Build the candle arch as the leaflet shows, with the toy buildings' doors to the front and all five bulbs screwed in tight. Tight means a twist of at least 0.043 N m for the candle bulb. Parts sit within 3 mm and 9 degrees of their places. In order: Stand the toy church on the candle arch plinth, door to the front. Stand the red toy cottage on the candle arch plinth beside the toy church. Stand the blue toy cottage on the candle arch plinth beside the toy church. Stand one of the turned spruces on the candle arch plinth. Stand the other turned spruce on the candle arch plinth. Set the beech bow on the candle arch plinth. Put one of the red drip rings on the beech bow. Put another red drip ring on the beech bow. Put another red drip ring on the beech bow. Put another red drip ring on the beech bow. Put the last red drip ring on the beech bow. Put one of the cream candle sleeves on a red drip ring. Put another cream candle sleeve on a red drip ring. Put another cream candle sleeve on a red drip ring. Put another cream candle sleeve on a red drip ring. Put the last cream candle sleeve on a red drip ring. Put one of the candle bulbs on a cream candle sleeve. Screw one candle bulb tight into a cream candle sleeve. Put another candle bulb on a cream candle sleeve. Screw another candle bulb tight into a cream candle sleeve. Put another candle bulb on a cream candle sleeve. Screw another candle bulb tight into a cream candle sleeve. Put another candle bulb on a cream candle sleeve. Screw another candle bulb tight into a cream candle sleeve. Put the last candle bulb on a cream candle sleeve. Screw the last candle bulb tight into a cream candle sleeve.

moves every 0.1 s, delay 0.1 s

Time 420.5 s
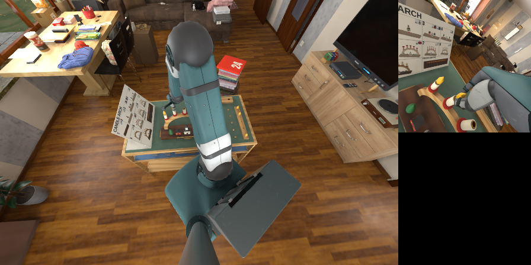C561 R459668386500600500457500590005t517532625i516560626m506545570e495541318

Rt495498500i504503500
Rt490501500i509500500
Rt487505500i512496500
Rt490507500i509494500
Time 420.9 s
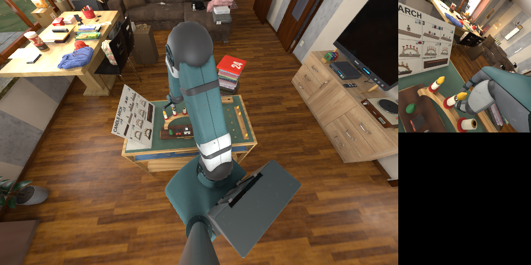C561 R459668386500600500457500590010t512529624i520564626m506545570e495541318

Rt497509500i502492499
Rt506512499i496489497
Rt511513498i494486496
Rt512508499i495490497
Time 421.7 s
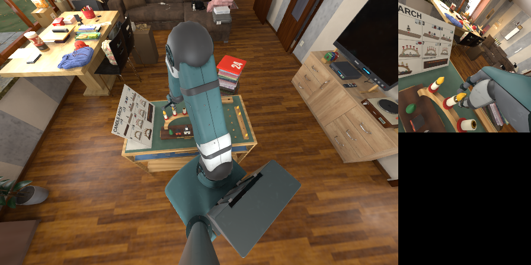C561 R459668386500600501457500590000t507536625i524557626m506545570e495541318

Rt511513495i496488495
Rt510514495i496488495
Ri497487495
Rt507516494
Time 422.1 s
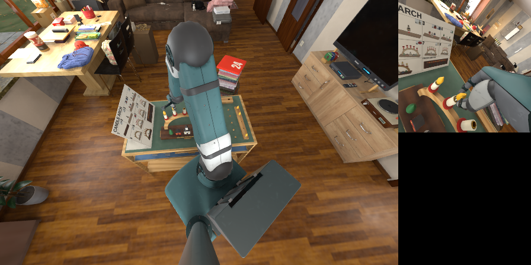C561 R459668386500600500457500590004t513533625i519559626m506545570e495541318

Rt502501499i499501500
Rt501498499i500504500
Rt500497500i499505500
R500500500t498498500i502504500
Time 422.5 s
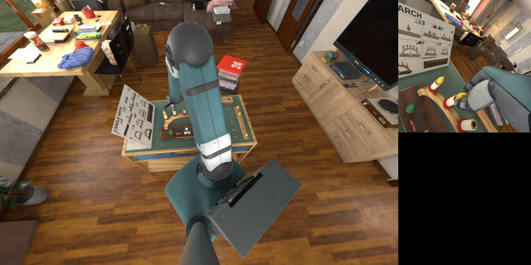C561 R459668386500600500457500590007t516531624i515561626m506545570e495541318

Rt492500500i507501500
Rt488503500i511497500
Rt488506500i511494500
Rt494507499i505493499
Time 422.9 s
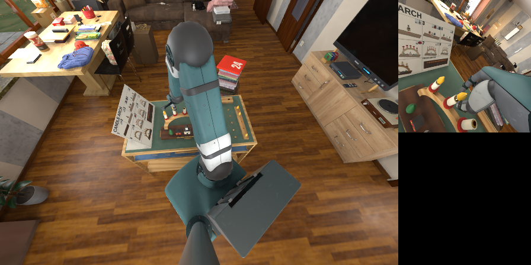C561 R459668386500600500457500590009t509530624i523563626m506545570e495541318

Rt503510499i499490498
Rt509513498i494487496
Rt510512498i494487496
Rt511508499i495491497
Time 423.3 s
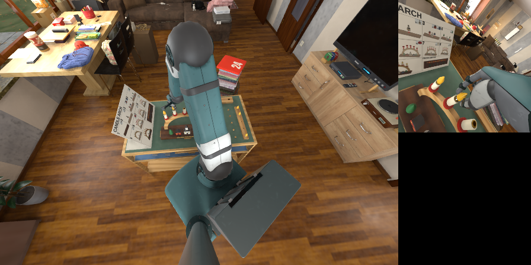C561 R459668386500600500457500590000t505538624i527555625m506545570e495541318

hold
Rt512509498i496490496
Rt511510496i495489495
Rt512512496
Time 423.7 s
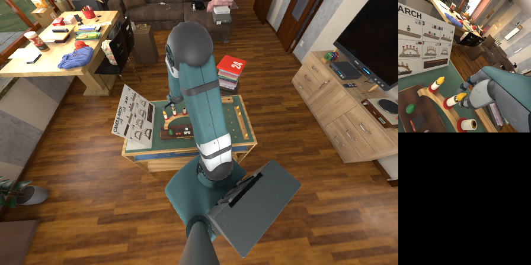C561 R459668386500600501457500590000t507536625i524557626m506545570e495541318

Rt511513495i496488495
Ri497487495
Rt508515494
hold
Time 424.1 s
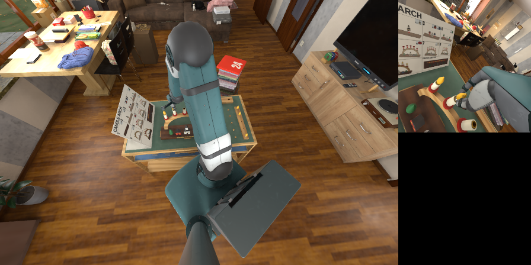C561 R459668386500600500457500590004t514533625i518559626m506545570e495541318

Rt501499499i499503500
Rt500496500i499506500
Rt499497500i500505500
Rt494498500i505502500
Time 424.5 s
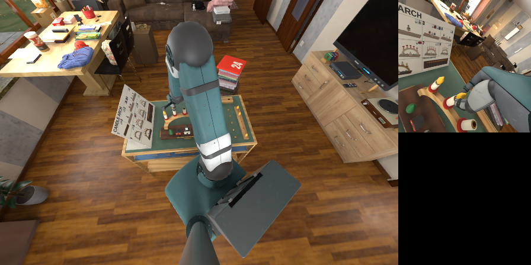C561 R459668386500600501457500590008t516531624i515562626m506545570e495541318

Rt489502500i510498500
Rt487505500i512495500
Rt492507500i508494500
Rt500509499i501492498
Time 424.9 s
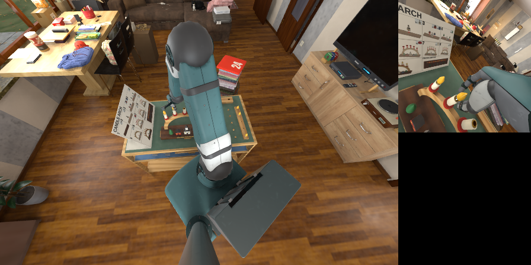C561 R459668386500600500457500590007t506531625i525562626m506545570e495541318

Rt507512498i495488496
Rt510513498i493486496
Rt511508499i495490497
Ri496491497
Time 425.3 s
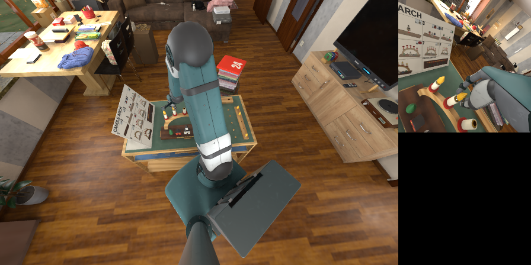C561 R459668386500600500457500590000t505538624i525556625m506545570e495541318

R501501500t511509498
Rt511511496i496490495
Rt511512496i495489495
Rt511512495
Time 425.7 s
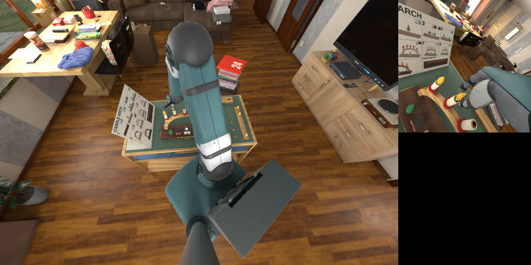C561 R459668386500600501457500590001t508536625i523558626m506545570e495541318

Rt510514495i497487495
hold
hold
Rt500500499i498501500
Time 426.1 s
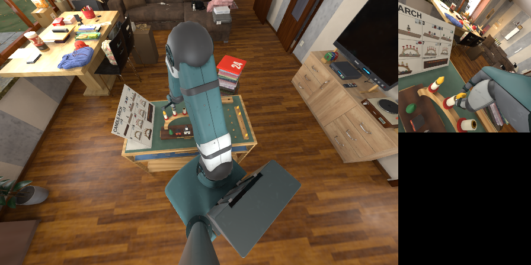C561 R459668386500600501457500590004t516533625i517559626m506545570e495541318

Rt500497499i498505500
Rt500496499
Rt496497500i503503500
Rt491500500i508500500
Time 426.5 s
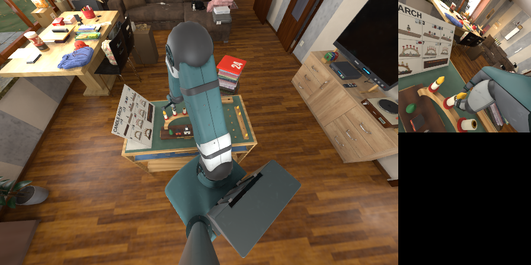C561 R459668385500600500457500590009t516530624i515563626m506545570e495541318

R500500500t487504500i511496500
Rt488507500i510494500
Rt496508500i504493499
Rt505511499i498490498
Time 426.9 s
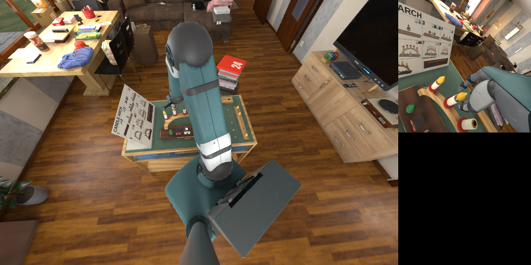C561 R459668386500600500457500590006t503532624i527561626m506545570e495541318

Rt511513498i494487496
Rt512508499
Ri495491497
Rt511508498
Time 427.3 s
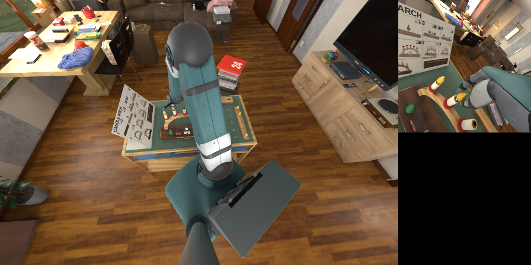C561 R459668386500600501457500590000t506538624i525556626m506545570e495541318

Rt511510497i496490496
Rt511511496i496489495
Rt511513495i496488494
Ri496487495
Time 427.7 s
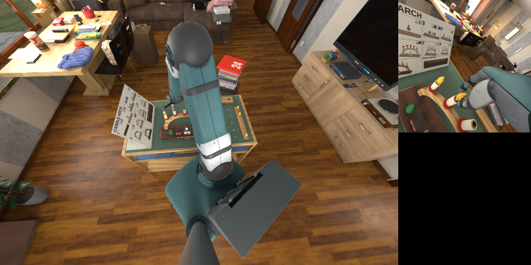C561 R459668386500600501457500590002t509535625i522558626m506545570e495541318

hold
Rt507516494
Rt502500499i499500500
Rt501498499i499503499
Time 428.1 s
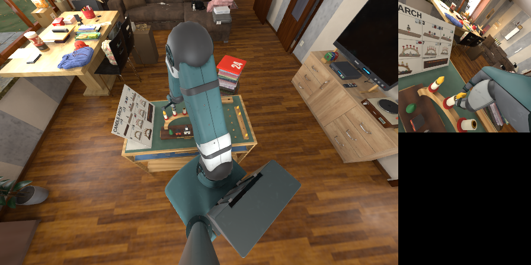C561 R459668385500600500457500590004t516533625i516560626m506545570e495541318

Rt501496499i499505499
R500500500t498498500i500504500
Rt493499500i506502500
Rt488503500i510497500
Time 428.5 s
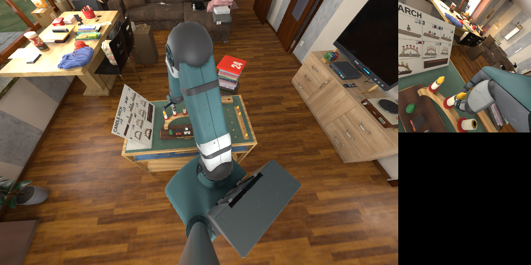C561 R459668386500600501457500590010t516529624i516564625m506545570e495541318

Rt487506500i511494500
Rt493507500i507493500
Rt501509499i500491498
Rt509513498i495488496
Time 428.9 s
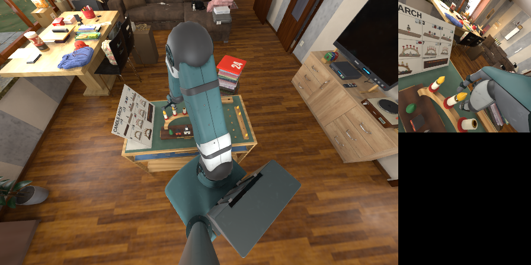C561 R459668386500600500457500590003t502534624i528559626m506545570e495541318

Rt511513498i494487496
Rt511508499i495491497
Rt511507499
Rt511508498i495490496
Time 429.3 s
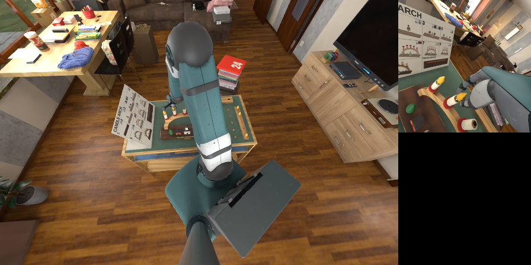C561 R459668386500600501457500590000t505538624i525556626m506545570e495541318

Rt511510496
Rt511512496i496489495
Rt510513495i496488495
Rt510514495
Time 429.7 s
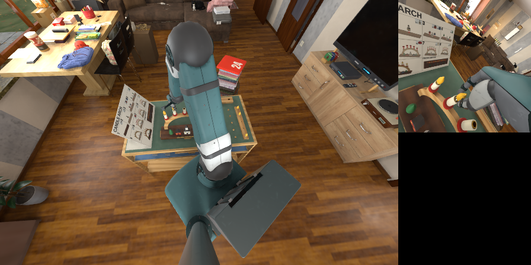C561 R459668386500600501457500590002t510534625i521558626m506545570e495541318

Rt509515495
hold
Rt501500499i498502500
Rt500497499i498505500
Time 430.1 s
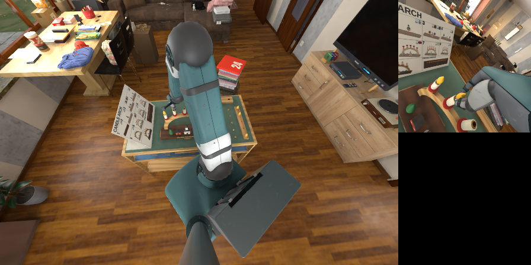C561 R459668385500600500457500590005t516533625i517559626m506545570e495541318

Rt500496499
R500501500t496498500i504503500
Rt490501500i509500500
Rt487505500i512496500
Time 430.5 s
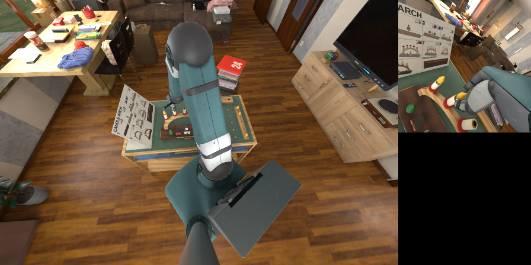C561 R459668386500600500457500590010t515529624i516564626m506545570e495542318

Rt490507500i509494500
Rt498508500i503492499
Rt506511499i496489497
Rt510513498i493486496
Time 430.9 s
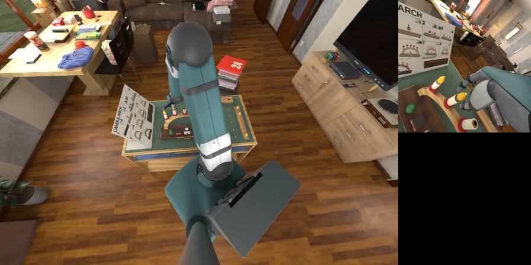C561 R459668386500600500457500590001t503535624i528558626m506545570e495542318

Rt512508499i495490497
hold
Rt511509498i496490496
Rt511510496
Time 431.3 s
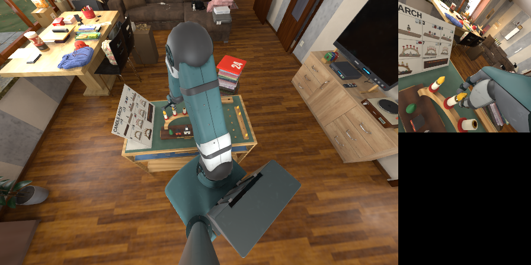C561 R459668386500600501457500590000t507536625i525556626m506545570e495542318

Rt511512496i495489495
Rt511513495
Ri496488495
hold
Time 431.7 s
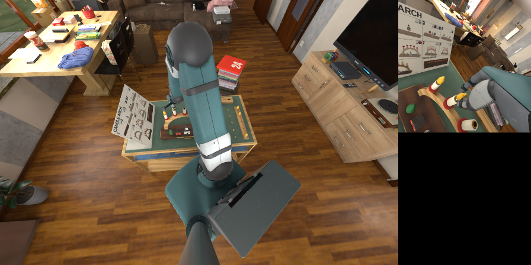C561 R459668385500600501457500590003t511534625i520559626m506545570e495542318

Rt507516495i499486495
Rt502501499i499501500
Rt500498499i499504500
Rt499496499i499505500
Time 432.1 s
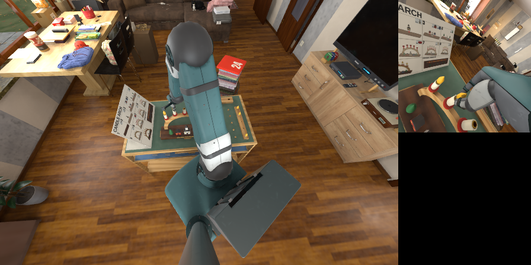C561 R459668385500600500457500590005t517532625i516560626m506545570e495542318

Rt497497499i502503499
Rt492500500i507501500
Rt488504500i511497500
Rt488506500i511494500
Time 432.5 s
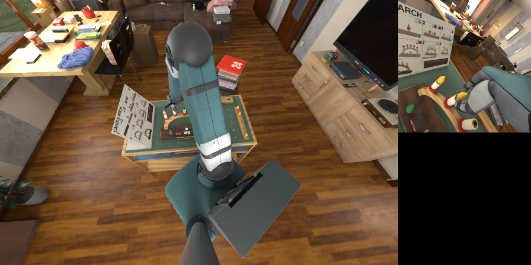C561 R459669385500600500457500590011t513529624i518564625m506545570e495542318

Rt494507500i505493499
Rt503510499i498490498
Rt509513498i494487496
Rt510513498i494487496
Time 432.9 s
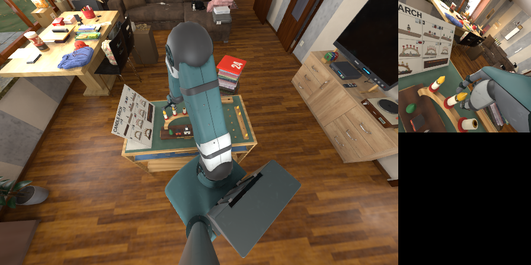C561 R459668386500600500457500590000t503537624i527556625m506545570e495542318

Rt511508499i495491497
Rt512508498
hold
Rt511511496i496489495
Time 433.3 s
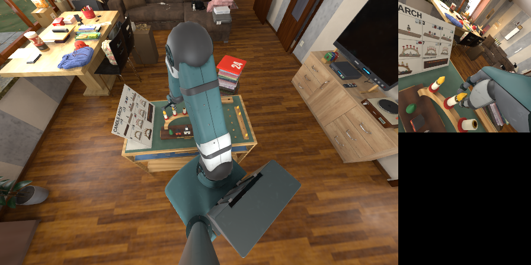C561 R459668386500600501457500590000t506537625i524557626m506545570e495542318

Rt511512496
Rt511513495i496488495
Rt510515495
hold
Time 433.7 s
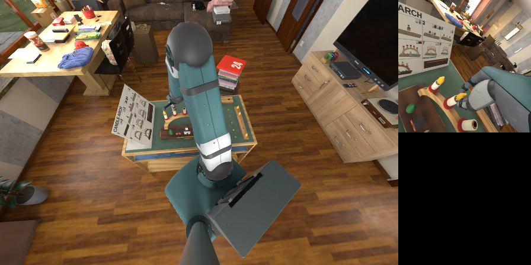C561 R459668385500600500457500590004t512533625i519559626m506545570e495542318

hold
Rt501499499i498503500
Rt500496499i498506500
Rt499496499i499505499
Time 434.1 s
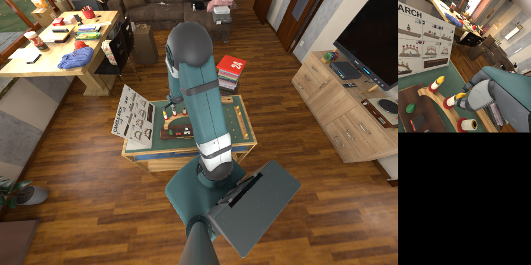C561 R459668385500600500457500590005t516532625i516560626m506545570e495542318

Rt494498500i504502500
R500500500t489502500i510498500
Rt487506500i512495500
Rt492507500i508494500
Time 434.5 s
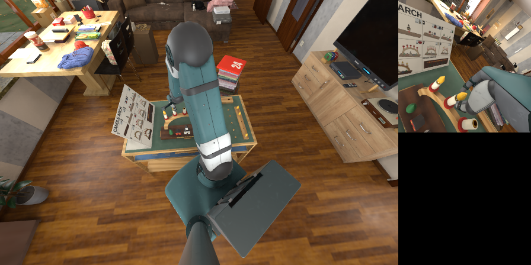C561 R459669385500600500457500590010t510529624i520564626m506545570e495542318

Rt500509500i501492499
Rt508512499i496488497
Rt511513498i494486496
Rt511508499i495490497
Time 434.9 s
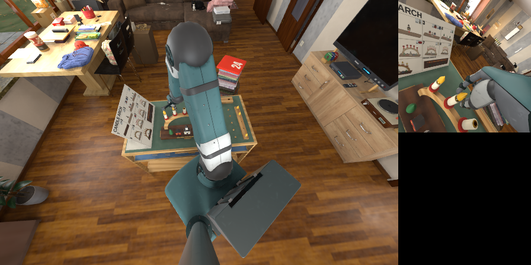C561 R459669385500600500457500590000t505538624i527556625m506545570e495542318

Rt511508498
Rt511509497i495490495
Rt511510496
Rt511512496i496489495
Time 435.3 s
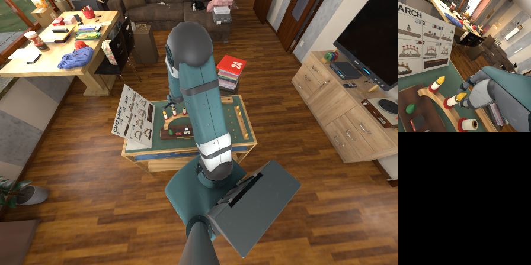C561 R459668386500600501457500590000t507536625i524557626m506545570e495542318

Rt510513495i496488495
Rt510514495
Rt508515495
hold
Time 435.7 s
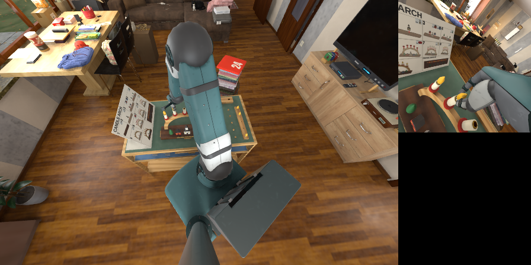C561 R459669385500600500457500590004t514533625i518559626m506545570e495542318

Rt501500499i498502500
Rt500497499i498505500
R500500500t500497499i498505500
Rt497498500i503503500
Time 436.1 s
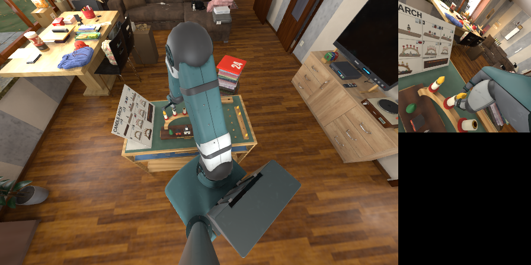C561 R459669385500600500457500590007t516531624i515561626m506545570e495542318

Rt491500500i508500500
Rt487504500i511496500
Rt489506500i510494500
Rt496508500i504493499
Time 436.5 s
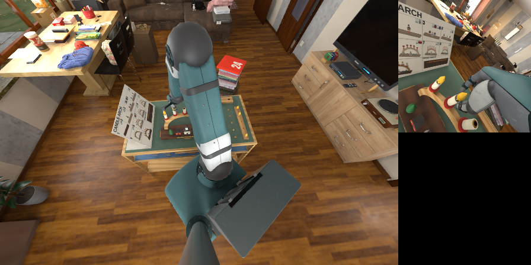C561 R459669385500600500457500590009t507530624i523563626m506545570e495542318

Rt505511499i498490498
Rt510513498i494487496
Rt512508499i495490497
hold
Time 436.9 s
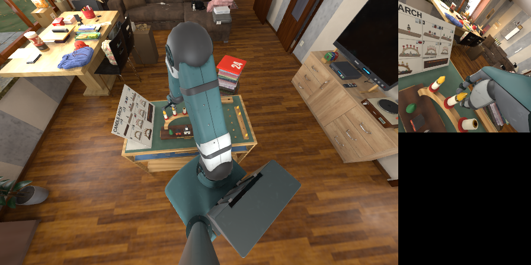C561 R459669385500600500457500590000t505538624i526555625m506545570e495542318

Rt511508498i495491496
Rt511510497
Rt511511496i495489495
Rt510513495
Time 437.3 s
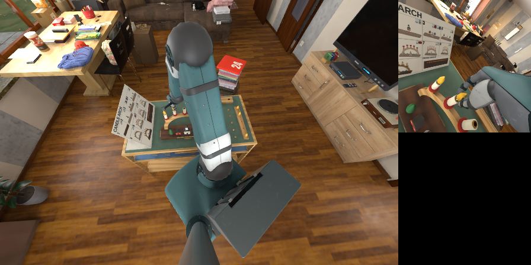C561 R459668385500600501457500590001t508535625i523558626m506545570e495542318

Rt510514495i497487495
hold
Ri499486495
Rt502501499i498501500
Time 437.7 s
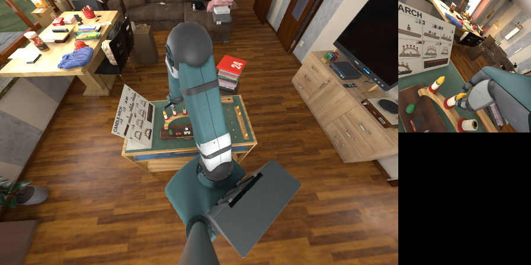C561 R459669385500600500457500590004t515533625i517559626m506545570e495542318

Rt501498499i499503500
Rt500496499i499505500
R500501500t498497499i501504499
Rt493499500i506502500
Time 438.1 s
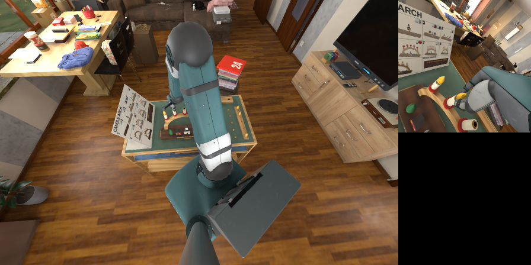C561 R459669385500600500457500590008t517530624i515562626m506545570e495542318

Rt488503500i510498500
Rt487506500i511494500
Rt493507500i507493500
Rt501510499i500491498
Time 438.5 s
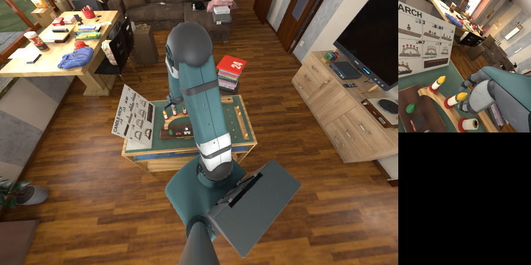C561 R459669385500600500457500590007t505531624i525562626m506545570e495542319

Rt509513498i495488496
Rt511513498i494487496
Rt511508499i495491497
Rt511508499
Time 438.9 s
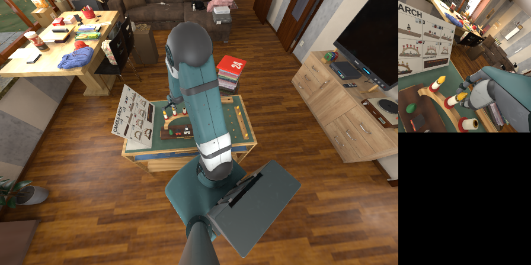C561 R459669385500600500457500590000t505538624i526555625m506545570e495542319

Rt511509498i495490496
Rt512510496
Ri496489495
Rt511513495i497488495
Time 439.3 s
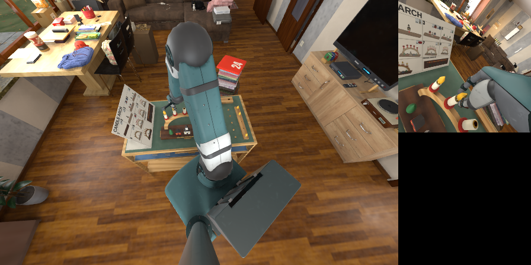C561 R459669385500600501457500590001t508535625i522558626m506545570e495542318

Ri497487495
Rt508515495
hold
Rt501499499i498502500
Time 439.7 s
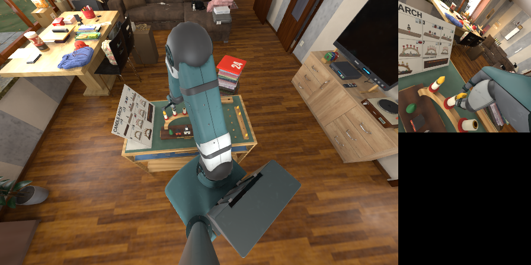C561 R459669385500600500457500590004t515533625i517559626m506545570e495542319

Rt500496499i498505500
Rt499496499
Rt495498500i504503500
Rt490501500i509499500
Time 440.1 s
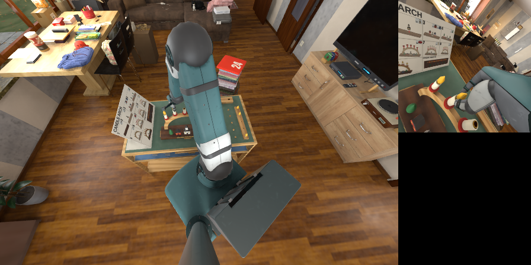C561 R459669385500600500457500590009t516530624i515563626m506545570e495542319

Rt487505500i512496500
Rt490507500i509494499
Rt498509500i503492499
Rt506512499i496489497
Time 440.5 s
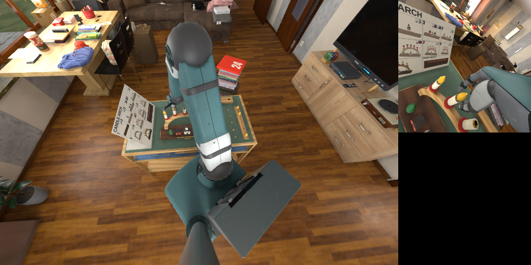C561 R459669385500600500457500590005t503533624i527560626m506545570e495542319

Rt511513498i494486496
Rt512508499i495490497
hold
Rt511508498i495491496
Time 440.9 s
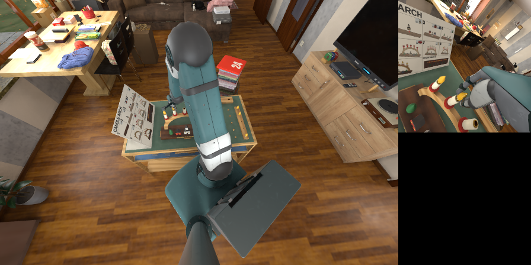C561 R459669385500600500457500590000t506538625i526555626m506545570e495542319

Rt511510496i495490495
Rt511511496i495489495
Rt510513495i496488495
Rt509514495i497487495
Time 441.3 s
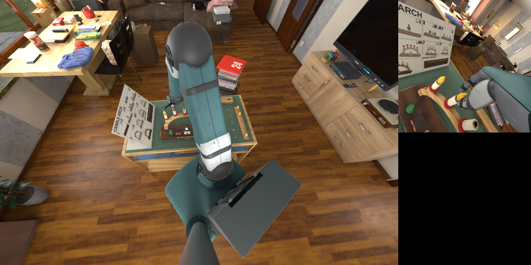C561 R459669385500600500457500590002t510534625i521558626m506545570e495542319

Ri498487495
Rt507516494
Rt501501499i498501500
Rt500498499i499504500
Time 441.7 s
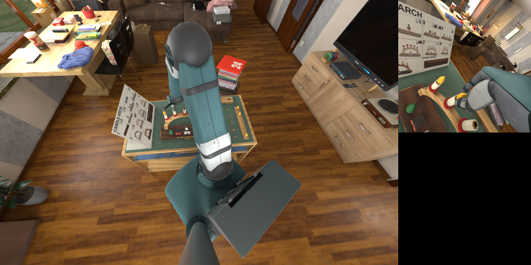C561 R459669385500600500457500590005t517533625i516559626m506545570e495542319

Rt499496500i499505500
Rt497497500i502503500
Rt492500500i507501500
Rt488504500i511497500
